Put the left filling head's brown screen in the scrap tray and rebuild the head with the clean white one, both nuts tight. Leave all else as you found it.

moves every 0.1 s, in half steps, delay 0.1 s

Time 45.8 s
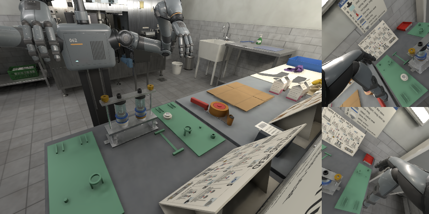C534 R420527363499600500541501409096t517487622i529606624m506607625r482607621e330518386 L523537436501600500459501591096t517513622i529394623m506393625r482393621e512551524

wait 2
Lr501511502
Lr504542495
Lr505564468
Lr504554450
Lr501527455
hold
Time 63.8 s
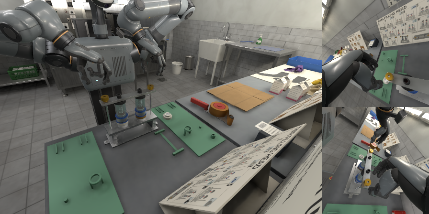C534 R443553373500600500597500524042t517518623i526575624m506576625r487541567e334515371 L492553406500600500403500523042t517483624i526424625m506424624r487460567e530491473

R514522502 L495522491
R522536502 L495536485
R524542500 L493542481
R516538501 L494538487
R506530501 L499528496
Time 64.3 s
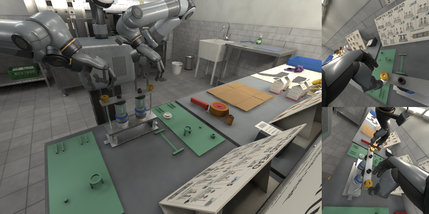C534 R447559373500600500597500524042t517518623i526575624m506576625r487541567e337513369 L491559403500600500403500523042t517483624i526424625m506424624r487460567e530491467

R500514502 L498516502
L500504502
R500500500
hold
hold
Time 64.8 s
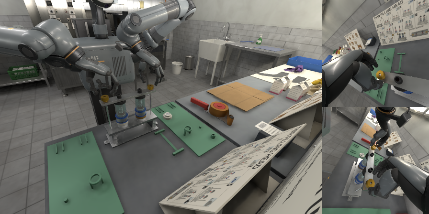C534 R447563374500600500597500524042t517518623i526575624m506576625r487541567e337513368 L491563403500600500403500523042t517483624i526424625m506424624r487460567e530492465

hold
hold
R500506500t500503500i500499500m500499500 L500512500t500497500i500501500m500501500
R500514500t501510499i500496500m500495499r500500498 L500524498t500490499i500504499m500504499r500500498
R498524498t500504500i500499500m500498500r500499500 L501530496t500495500i500505500m500505500r500500499
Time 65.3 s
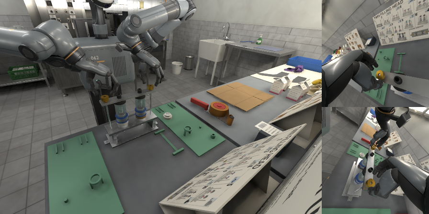C534 R447564374500600500597500524040t517519623i526575624m506576625r487541567e337513368 L491565403500600500403500523041t517482624i526424625m506424624r487460567e530492464

R499528496t501510499i500495500m500495499r500500498 L499528496t500496500
R498526498t500501500i500497500m500497500r500500501 L498518500t500498501i500503501m500504501r500500501
R498518500t500502500i500496500m500496500 L500506502t500497500i500504500m500504500e496496499
R500510502t500496501i500496500m500496501 Lt500496500i500505500m500505500
Ri500496501m500496501 Lt500495500i499506500m500505500
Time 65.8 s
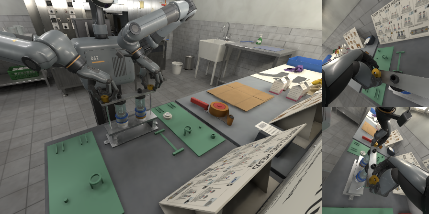C534 R447570373500600500597500524028t517526623i526570624m506570624r487540566e337514368 L491570402500600500403500523028t517475624i526431625m506431625r487460567e530493461

Ri500496500m500495500 Lt500501500i500505500m500505500
Ri500501500m500494500 Lt500501500i500500499m500505500
Rm500494500 Lt500498499i500502499m500501499
Rt500506499i500496499m500498499 Lt501486497i499506498m500504498r500500499
Rt501516497i499490498m500494497r500500498 Lt501478494i499511498m500507497r500500497
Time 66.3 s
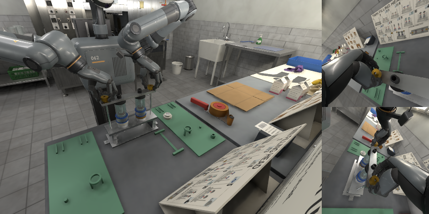C534 R447570373500600500597500524028t517522624i525569625m506564626r487540566e337514367 L491570402500600500403500523024t517475624i525434624m506436625r487460567e530492461

Rt502525493i499486497m500490495r500500497
Rt502524492i499486496m500488494 Lr500500497
Rt502524492i499485495m500487494r500500497 Lt502481495r500500497
Rr500500497 Lr500500497
Rm500487495 Li499510497r500500497
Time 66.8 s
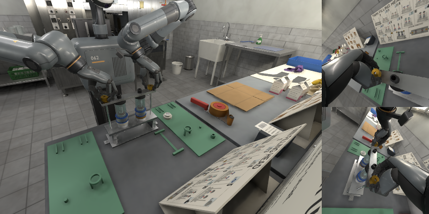C534 R447570373500600500597500524021t516527623i525566624m506564624r487541563e337514367 L491570402500600500403500523021t517473624i525435625m506436624r487460562e530492461

R500498500500496500500t503524492i499485496r500500497 L500500500500496500500
R500498500500478500500 L500500500500478500500r500500497
R500500500500454500500 L500500500500454500500
R500500500500422502500r500501497 L500500500500422500500e475492445
R498500500500396502500 L500500500500396500500m500508497r500499498
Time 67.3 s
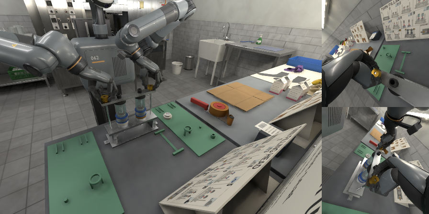C534 R447570373500600500589500547021t517527623i525566625m506563625r487541559e340513366 L491570402500600500400500499021t516473624i525435625m506436624r487460558e528492457

R500500500500384500500 L500500500500384498500t503480494i499511497e481504446
R500498500500382500500 L500500500500384498500t504477493i499512496m500510496
R498498500500382500500r500501499 L500500500500382500500t504475492i499513496r500498499e503514480
R500500500500382502500 L502500500500382500500t504474491i499514496m500511495
R500498500498380502500 L500498500500382500500
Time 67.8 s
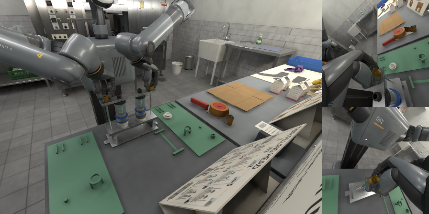C534 R447570373500600501501499600021t517527623i525566625m506563625r487542557e363508353 L491570402500600500454500411021t516473624i525435625m506436624r486458556e524493445

R500498500498382502500e599478493 L500498500498382500500e527514529
R500498500498382502500 L500500500498382500500
R498498500498382500500e574480509 L500500502498384500500e530510560
R498498500498382500500 L500500500500384500500
R500498500498382500500e545468522 L500498500498382500500e537524592
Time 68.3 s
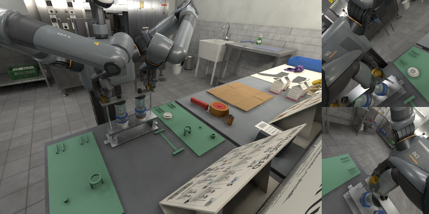C534 R447570373500600501411500546021t517527623i525565625m506563625r486542556e388504351 L491569402501600500558500418020t516472623i525434625m506436624r486457556e531497453

R500498500498382502500e529442542 L500500500498382500500
R500498500498382502500e510436548 L500500502498382500500e531540613
R500498500498384500500 L500500500498382500500
R500498498500382500500e465478514 L500500500500382500500e508548617
R500498498500384500500 L498500500500384500500
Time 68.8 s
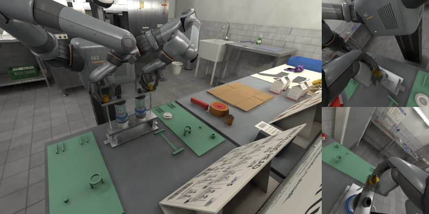C534 R447570373500600500419500442021t517527623i525565625m506563625r486542556e393493358 L491569402500600501599500515020t517472623i525434625m506436624r486457556e540505480

R500498500498390500500t502519494i499488496m500491496 L498500500498390500500t503479493i499512496m500509496
R500498500500410500500t501508499i500495499m500496499e431504500 L500498500498410500500t501492498i500505499m500504499
R500498500500434500500t500499500i500501500m500501500 L500498498500434500500t500501500i500499500m500499500
R500498500500464500500t500499500i500501500 L500498498502464500500t500501500i500498500
Rt500499500i500502500m500502500 L500500498500488500500t500501500i500498500m500498500
